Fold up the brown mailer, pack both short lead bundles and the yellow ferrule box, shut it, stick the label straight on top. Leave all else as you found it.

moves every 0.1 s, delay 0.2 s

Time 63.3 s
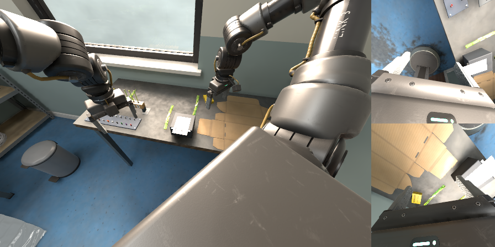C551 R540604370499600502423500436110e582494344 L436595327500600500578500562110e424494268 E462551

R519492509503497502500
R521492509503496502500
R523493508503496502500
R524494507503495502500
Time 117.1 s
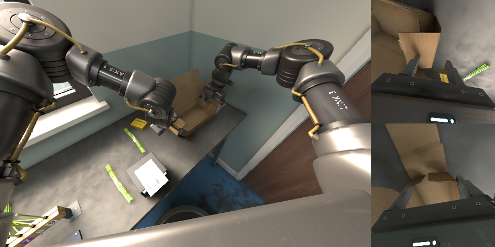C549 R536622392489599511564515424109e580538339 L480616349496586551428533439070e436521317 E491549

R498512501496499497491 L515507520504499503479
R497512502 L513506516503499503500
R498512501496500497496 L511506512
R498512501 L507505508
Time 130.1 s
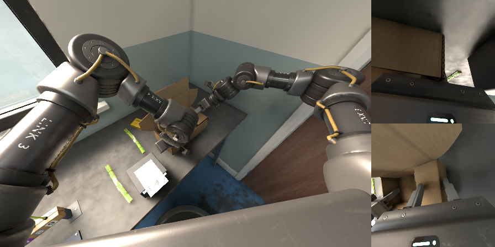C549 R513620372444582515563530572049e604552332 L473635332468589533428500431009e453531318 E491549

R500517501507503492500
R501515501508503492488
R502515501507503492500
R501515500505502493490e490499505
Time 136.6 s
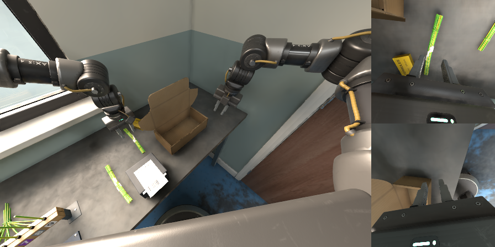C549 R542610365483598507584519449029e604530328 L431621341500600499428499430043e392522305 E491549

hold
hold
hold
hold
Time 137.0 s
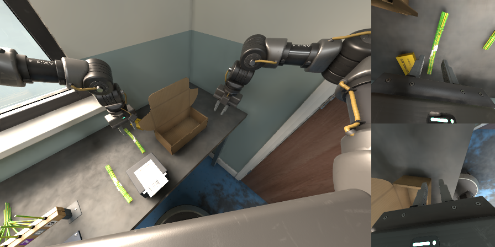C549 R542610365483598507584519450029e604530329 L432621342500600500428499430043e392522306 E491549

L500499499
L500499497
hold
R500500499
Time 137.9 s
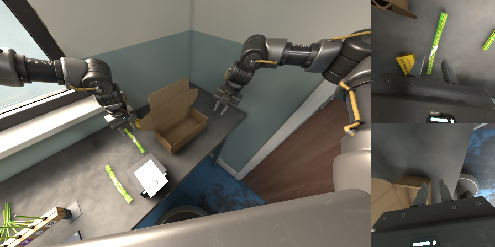C549 R542610365483598507584519450029e604531329 L432621341500600500428500430043e392522306 E491549

L499535498500500500495
L499534499500500500495e502521507
L500525499e502515505
L501514500500500500495e502508503
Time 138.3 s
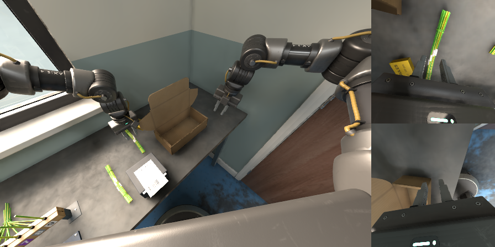C549 R542610365483598507584518450029e605531328 L432633341500600499428499430033e392530308 E491549

L501506500
R500500500 L500503500500500500495
hold
L500500500500500500495
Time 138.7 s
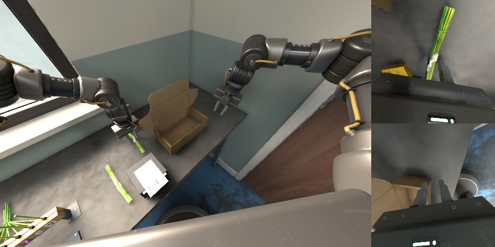C549 R542610365483598507584519450029e604530329 L432637341500600499428499430023e393532309 E491549

hold
L500500499500500500495
hold
L500500500500500500495
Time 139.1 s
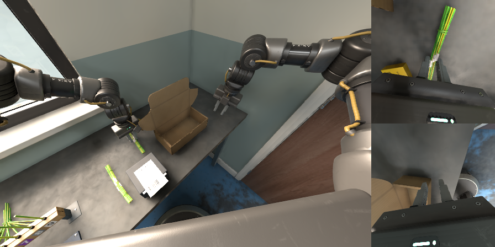C549 R542610365483598507584519450029e604530329 L432637341500600499428499430018e393532309 E491549

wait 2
L500483500
L500465500
L500447500
L500440498e498460485
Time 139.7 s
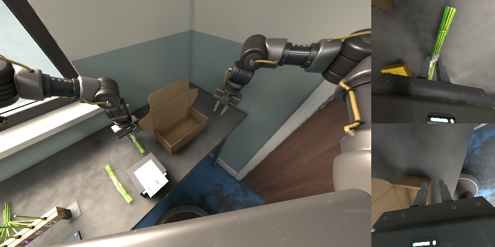C549 R542610365483598507584518450029e604530328 L432633341500600499428499430017e392528308 E491549

L502437497500498500500e499457482
L505442494500494500500e501461483
L513457487501487500500e502472487
L520473479501479500500
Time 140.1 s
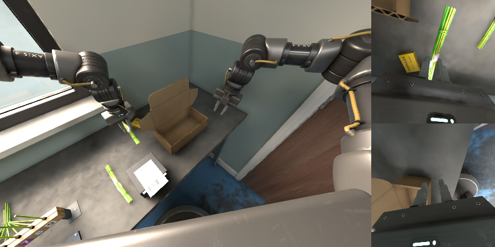C549 R542610365483598507584519450029e604530329 L432610340500600500430500429017e391512301 E491549

L528488471502471500500
L532496467502466500500
L535500464502464500500
L535500464502463500500e522493507
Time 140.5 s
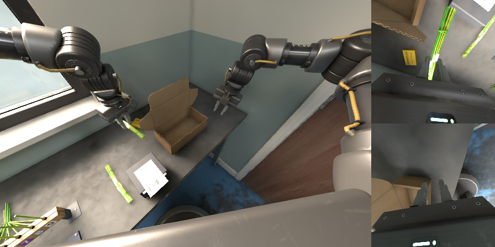C549 R542610365483598507584518450029e604531329 L441600331499600503456502410017e393507300 E491549

L534500466503463500500e528491508
L534500471503464500500e533491509
L536500487502468499500e536495511
L537500505501472499500
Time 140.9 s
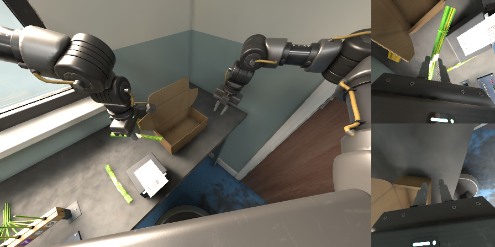C549 R542610365483598507584518450029e604530329 L455600317497600506504506400017e404504303 E491549

L538500527501477500500
L539500544502480500500
L540500553502483500500
L539499555502484500500
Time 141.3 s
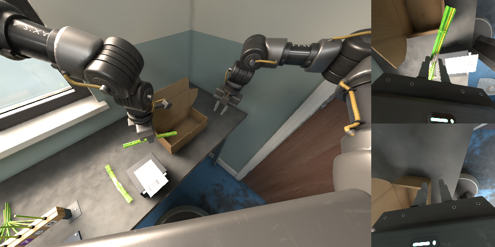C549 R542610365483598507584518450029e604530329 L470600322495600506540508409017e421506309 E491549

L538500554502484500500
L537502552502484500500e554514505
L531514543502487500500e548520505
L523525533502491500500e538526506
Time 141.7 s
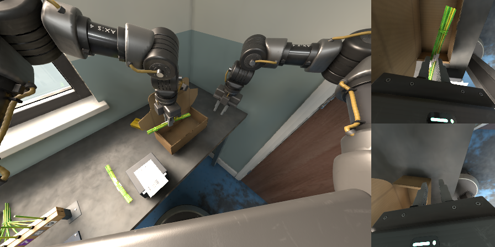C549 R542610365483598507584518450029e604530329 L485600343493600506560509420017e441511312 E491549

L512531519502495500500e520527507
L503530508e507521506
L499528502
L499527500
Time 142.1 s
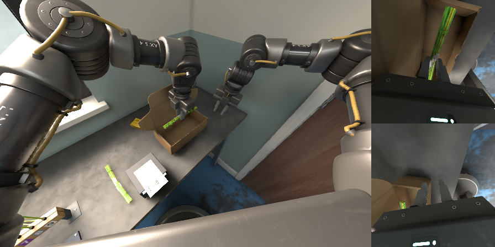C549 R541610365483598507584519450029e604531328 L494610354492599507569511428017e452521314 E491549

L499535500
L499543500
L499543500
L499533500
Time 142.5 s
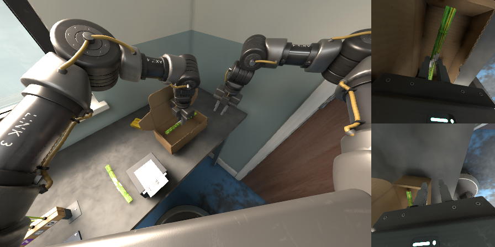C549 R541610365483598507584519450029e604531329 L493623354492599508569511428017e452531317 E491549

L500521499
L500511499500500499511
L500505500
L500502500500500500500
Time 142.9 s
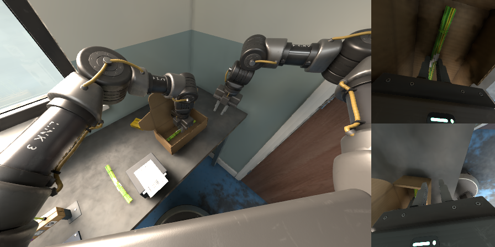C549 R542610365483598507584519450029e604531329 L493635354492599508569511428017e453538318 E491549

L500500500
L500498500
L501488499
L501475498
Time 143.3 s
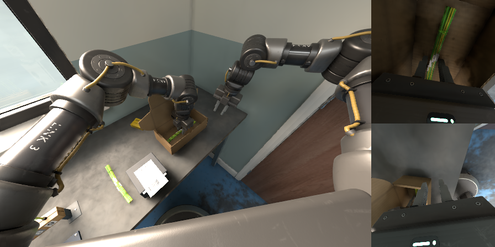C549 R542610365483598507584519450029e604531329 L493636354493599507569510428028e453539318 E491549

L502462497
L503456495
L503457490
L499464482500502500503
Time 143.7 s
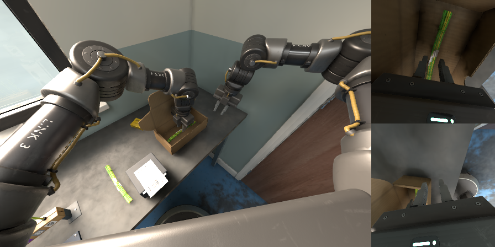C549 R542610365483598507584519450029e604531329 L494625353493599508569511428028e452530317 E491549

L484474473499512498500
L466482466498522497504e444474496
L455486462497528496500e433476493
L453487460497529495500e432480489
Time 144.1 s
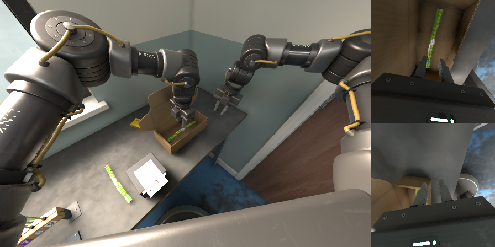C549 R541610365483598507584519450029e604531329 L491612345495600508561510421032e438519315 E491549

L454487459497530495500
L455488459497530496504
L455492460497529496500
L454499460497529496500
